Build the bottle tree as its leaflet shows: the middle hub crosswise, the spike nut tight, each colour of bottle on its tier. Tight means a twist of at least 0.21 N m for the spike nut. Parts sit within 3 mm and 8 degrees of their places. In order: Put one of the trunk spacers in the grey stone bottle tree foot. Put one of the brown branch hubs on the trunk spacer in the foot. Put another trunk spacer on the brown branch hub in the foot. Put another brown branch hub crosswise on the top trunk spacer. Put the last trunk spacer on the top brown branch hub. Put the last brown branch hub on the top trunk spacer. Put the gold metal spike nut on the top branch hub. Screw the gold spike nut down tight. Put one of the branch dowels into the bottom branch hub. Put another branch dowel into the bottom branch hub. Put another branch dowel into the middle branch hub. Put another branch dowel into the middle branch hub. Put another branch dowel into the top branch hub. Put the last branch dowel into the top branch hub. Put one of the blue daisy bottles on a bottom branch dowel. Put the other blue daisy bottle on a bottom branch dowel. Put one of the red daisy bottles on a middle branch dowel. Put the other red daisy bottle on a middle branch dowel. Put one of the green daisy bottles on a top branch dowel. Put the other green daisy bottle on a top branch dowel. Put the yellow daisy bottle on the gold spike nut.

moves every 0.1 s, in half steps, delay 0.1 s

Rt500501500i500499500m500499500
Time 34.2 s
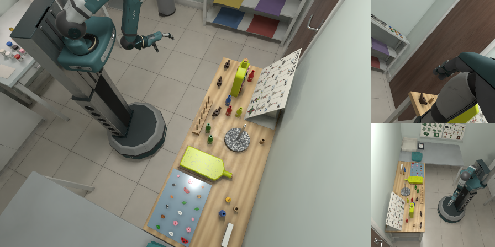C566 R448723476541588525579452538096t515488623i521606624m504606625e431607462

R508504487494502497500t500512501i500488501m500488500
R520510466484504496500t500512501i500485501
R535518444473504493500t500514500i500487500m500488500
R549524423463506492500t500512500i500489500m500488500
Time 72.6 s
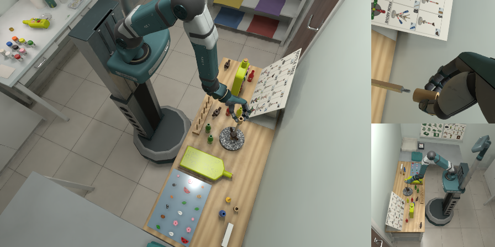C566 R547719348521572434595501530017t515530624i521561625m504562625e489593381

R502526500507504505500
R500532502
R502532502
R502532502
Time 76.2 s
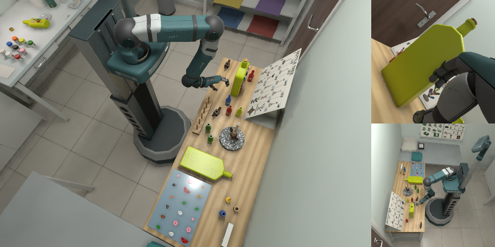C566 R534763427553585503583447517058t515510624i521583625m504583625e512649419

R522522619546494523500
R531524616543498531500
R539524613540504537500
R547524612535508542500
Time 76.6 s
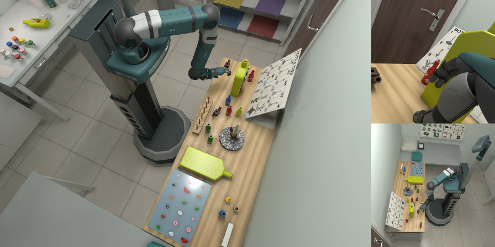C566 R539769453536588532592461503058t515510624i521583625m504583625e509648435

R548524604529512544500
R544522592523514541500
R536516571516512532500
R524510549511510523500
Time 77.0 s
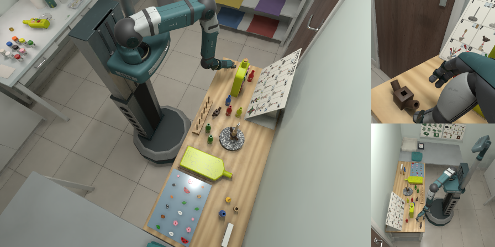C566 R548774475513586549599491489058t515510624i521583625m504583625e505645445

R515506528506506515500
R507502511
hold
hold
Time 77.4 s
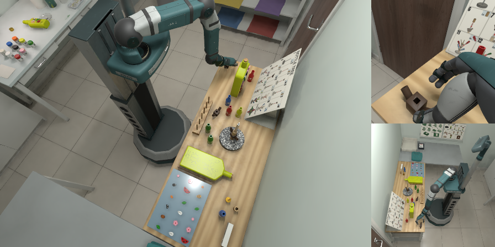C566 R550775481507586551599500485058t515510624i521583625m504583625e504645448

hold
R501516508
R502532516500498500500
R502540518500496500500
R502538518
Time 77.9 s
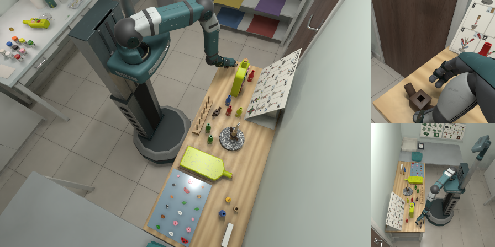C566 R551780483507585552599500487058t515510624i521583625m504583625e503649448

R500530514500498500500
R501520508500498500500
R502510504
hold
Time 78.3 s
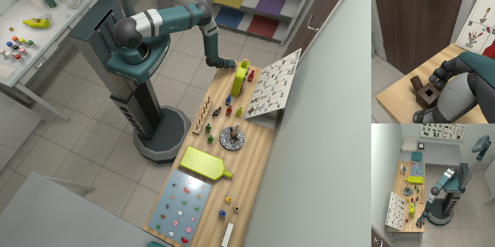C566 R551786486506586552599501488058t515510624i521583625m504583625e502656450

R500500500
hold
Rt500506500i500495500m500495500
hold
Rt500505500i500495500m500495500
Rt500504500i500495500m500495500
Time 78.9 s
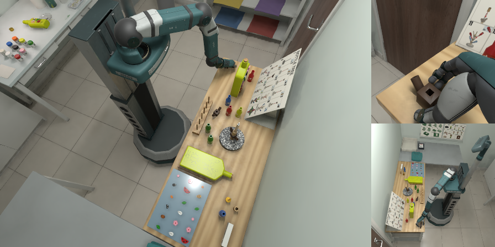C566 R551786486506585552599500488050t515514624i521579625m504579626e502657450

Rt500504500i500495500m500495500
Rt500504500i500496500m500495500
Rt500504500i500496500m500494500
Rt500504500i500496500m500495500
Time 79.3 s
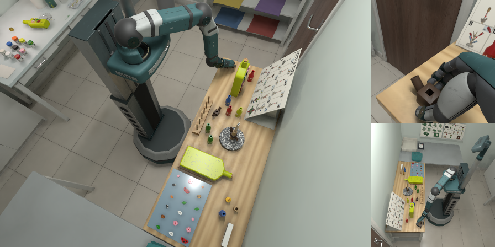C566 R551786486506585552599500488040t515519624i521573625m504573626e502657450

Rt500504500i500496500m500494500
Rt500504500i500496500m500494500
Rt500505500i500496500m500494500
Rt499500500i500501500m500494500
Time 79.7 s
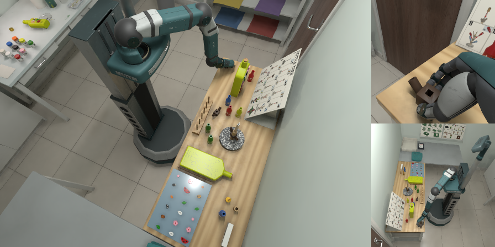C566 R551786486506585552599500488030t515523625i521569625m504566626e502657450

Rt500505499i500498500m500498499
Rt501512497i499494498m500497498
Rt502519495i499489497m501495497
Rt501519495
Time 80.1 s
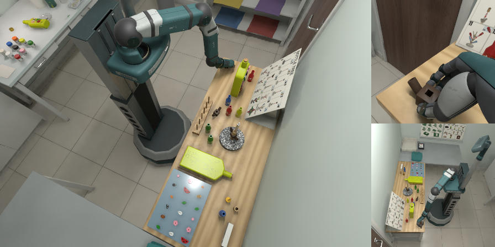C566 R551786486506585552599500488027t515524624i521568625m504564626e502657450

R500496500i500489497m500493497
R498474498m500492497
R497446492500500498500
R490428469504506496500
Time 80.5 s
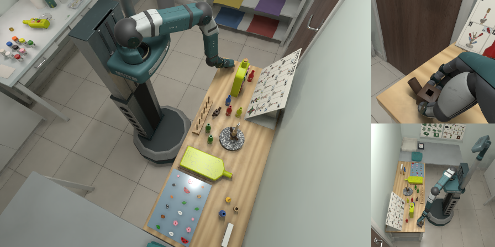C566 R551784486506585552599500488025t515525624i521567625m504564625e502654450

R481422441507512493500
R473424418509516491500
R469428406511520489500
R467432402512522487500
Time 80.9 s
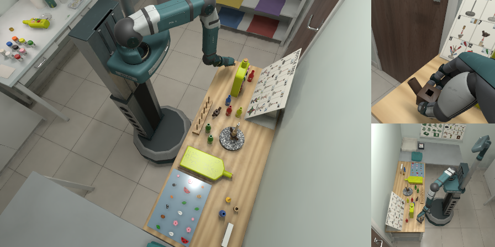C566 R548768474514583554598496481025t515525624i521567625m504564625e505639445

R467432402512522487500
R467432400510524487500
R467432400510524487500
R470434398510526487500
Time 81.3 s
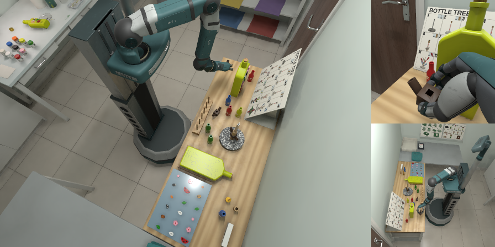C566 R541752453531576557593489464025t515525624i521567625m504564625e508630434

R474436396507528489500
R480440393505528491500
R487446388503530494500
R493452384500530498500
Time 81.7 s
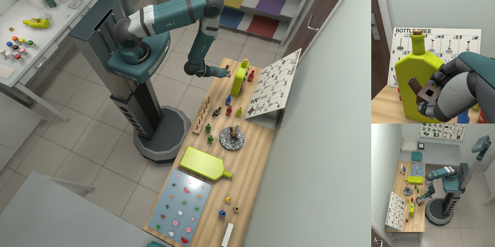C566 R536738431547571553583485446025t515525624i521567625m504564625e509622419

R500456383500530502500
R508462380497530506500
R512466377497530510500
R517470375498528514500
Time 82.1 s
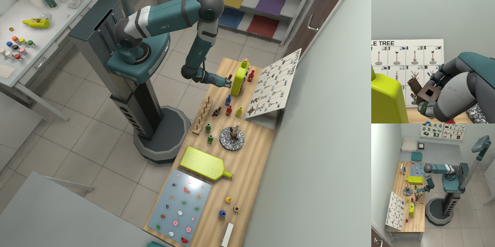C566 R537729407557571541570485430025t515525624i521567625m504564625e506612401

R521474376498526516500
R523476374498524516500
R523476374498522516500
R523474374500522516500
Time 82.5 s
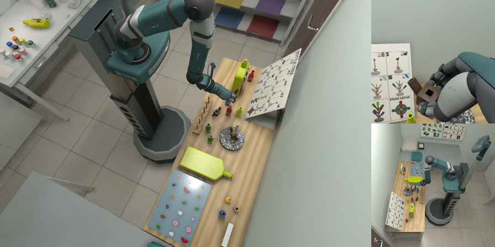C566 R541723381556578529556491418025t515525624i521567625m504564625e496599387

R521474376500520516500
R519478385500516514500t503518495
R516484401501512512500
R508500432501508508500
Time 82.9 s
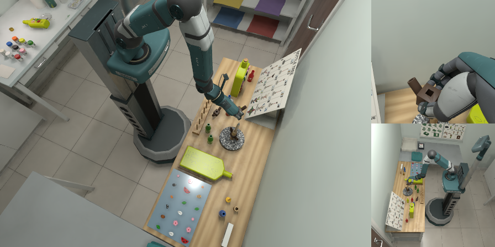C566 R546718356550583522545497411025t515525624i521567625m504564625e486591378

R503514460499504506500
R500514482500502502500
hold
hold
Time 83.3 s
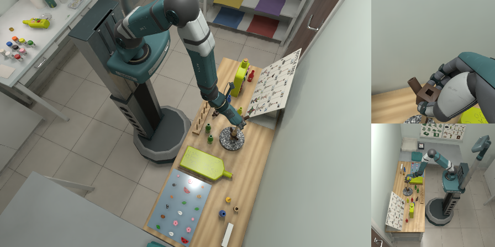C566 R547720347547586521541500409025t516525624i521567625m504564625e485593374

hold
hold
hold
R502506500498496504500
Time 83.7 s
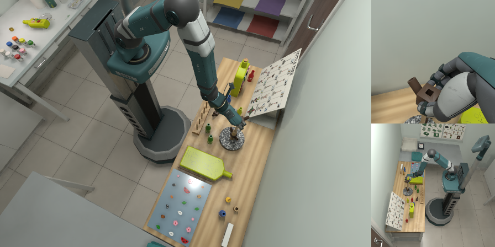C566 R547720346548586521541500409025t516525624i521567625m504564625e485593374

R502512500493492507500
R502518498493490507500
R502524500495494505500
R502530500
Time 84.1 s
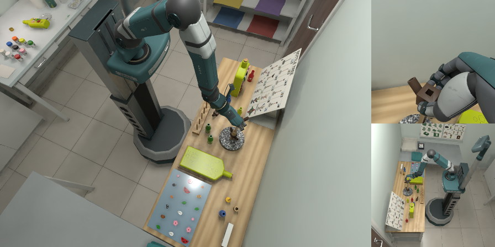C566 R547723346543588520546498411025t516525624i521567625m504564625e486594374

R500530500500498502500
R500530500498496504500
R500528500498496504500
R498532500497494506500
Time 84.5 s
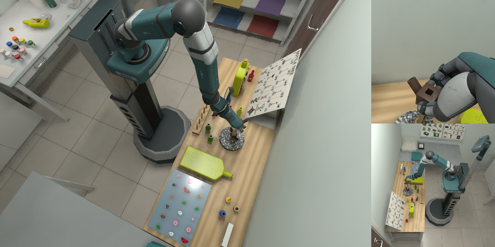C566 R548729346540589520548498412025t516525624i521567625m504564625e489599372

R498538500497494506500t500517496
R500554500498496504500
R500570500
R498570500
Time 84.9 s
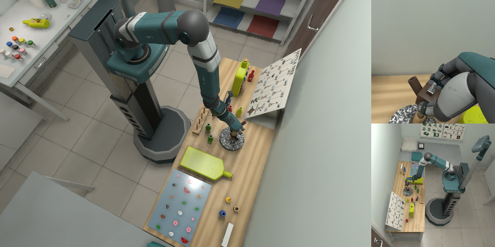C566 R548739346537591519551498414025t515526624i521567625m504564626e493606370

R498558500
R498542500
R498530500
R498518498
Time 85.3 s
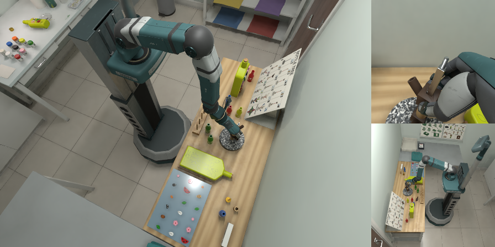C566 R548751346537591519551498414025t515526624i521567625m504565626e497618368

hold
R498500500
hold
Rt502513497i499492498m500494497
Rt501504499i500497499m500498499
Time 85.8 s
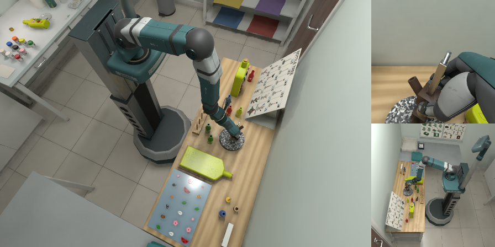C566 R548752346537591519551498414025t515526624i521567625m504564626e497620367

R494498497t500499500i500501500m500501500
R481490490500504500500t500497500i500503500m500503500
R468480482500506500500
R468476480500508500500
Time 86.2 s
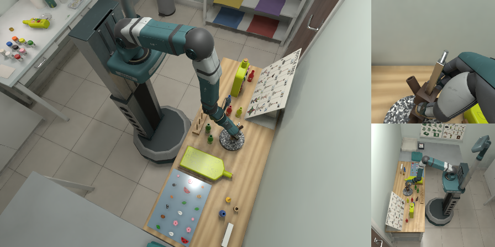C566 R546752346537591519550498413029t515524624i521569625m504566626e496619367

R474482485500506500500i500499500m500502500
R487492492i500499500m500504500
Ri500500501m500503500
R498500500i500501500
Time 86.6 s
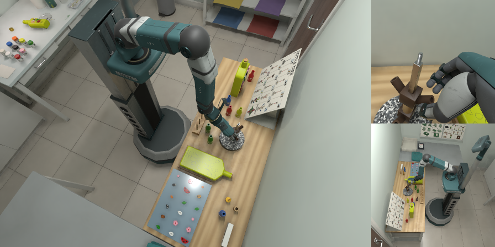C566 R541748342538591517546498411032t515522624i521569625m504569626e493615365

Ri500501500
hold
B499500496
B498500489
B497500481
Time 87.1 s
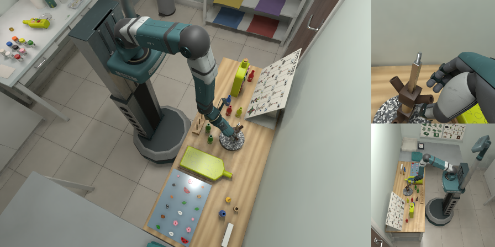C566 R540748342538591517546498411033t515522624i521570625m504571626e493615364

B496500474
R500500498 B495500467
B494500460
R498500498 B493500453
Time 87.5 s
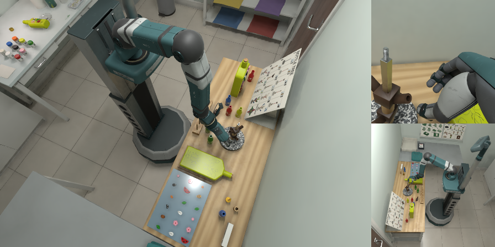C566 R533748333539591514539498408033t515522624i521570625m504571626e488615359

B492500446
B491501441
B490501436
B489501432
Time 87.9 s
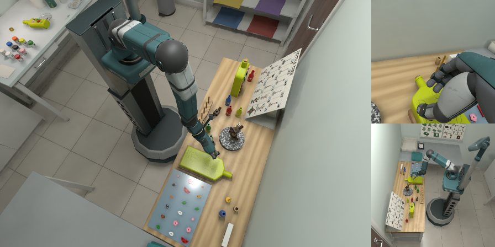C566 R515748317540591508524498403033t515522624i521570625m504571626e475615350

B489501427
R498500500 B489501423
R498500500500502500500 B488501420
B487501418
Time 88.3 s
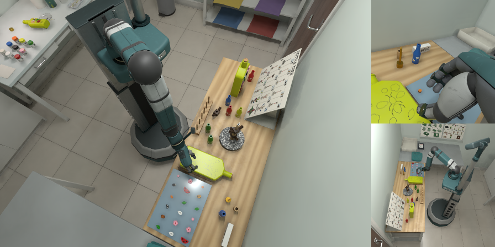C566 R487748300541591499503498400033t515522624i521570625m504571626e455615341

B487501417
R500498500500500500500 B487501416
B487501415
B488501416
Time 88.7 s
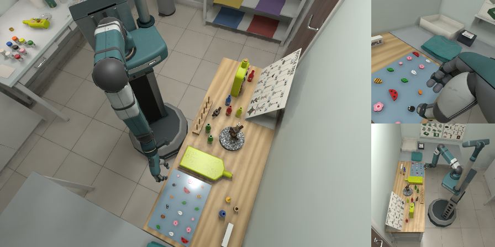C566 R451748288540591489477498403033t515522624i521570625m504571626e430615336

B488501418
B488501420
B488501423
B488501425
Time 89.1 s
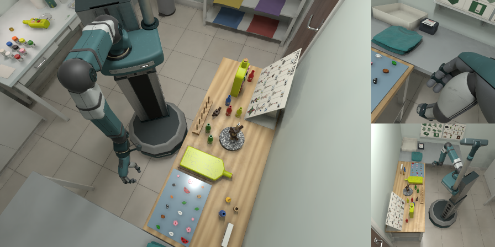C566 R414748285536591479454498411033t515522624i521570625m504571626e405615337

B489501430
B490501434
B491501440
B492501445
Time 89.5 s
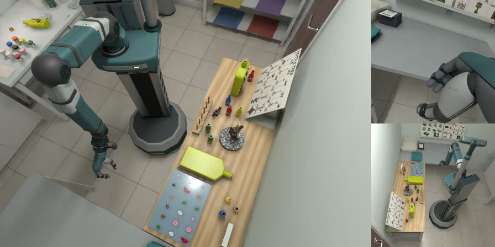C566 R382748291531591472436498423033t515522624i521570625m504571626e384615343

R500500500 B493501452
B494501458
B495501465
R502500500 B496501472
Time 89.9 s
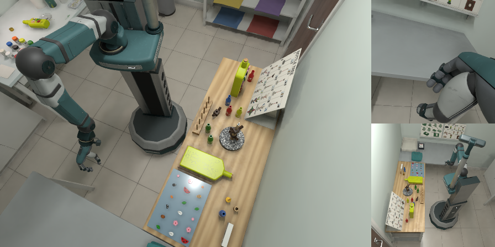C566 R361748298526591468426498433033t515522624i521570625m504571626e371615350

B497501480
B498501487
hold
R500500500 B506501499
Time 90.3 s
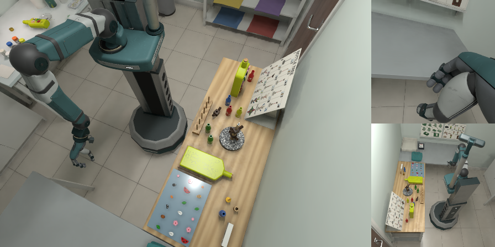C566 R352748303524591466421498438033t515522624i521570625m504571626e365615353

B518501500
B530501497
B541500493
B551500492
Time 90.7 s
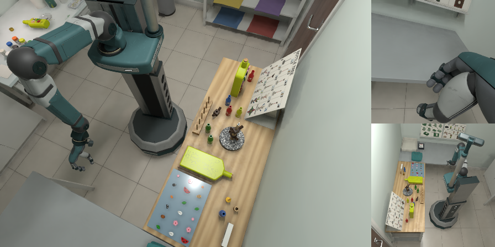C566 R353747296525591466422498437033t515522624i521570625m504571626e365615346

B558500494
B563499494
B565499494
B565499496
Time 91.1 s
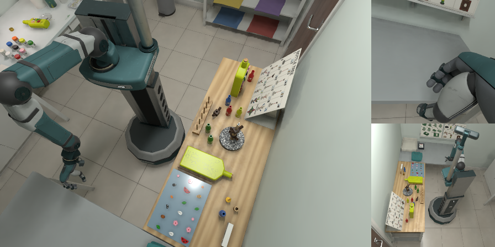C566 R346748273524591466422498438033t515522624i521570625m504571626e359615323

B562499497
B556499497
B548499498
B538499499
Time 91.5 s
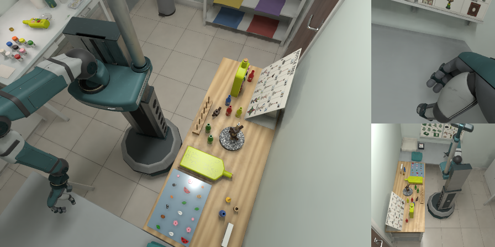C566 R339748247524591466421498438033t515522624i521570625m504571626e352615297

B527499500
R502498502 B515499501
B505499504
B501499511
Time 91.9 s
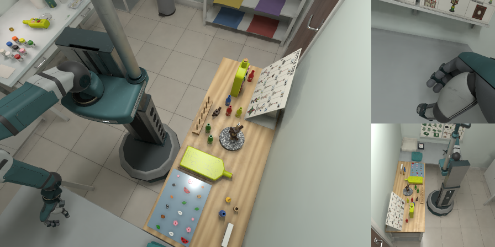C566 R336748235524591466421498439033t515522624i521570625m504571626e349615285

B501499520
B502499529
B503499538
R502500500 B504499546
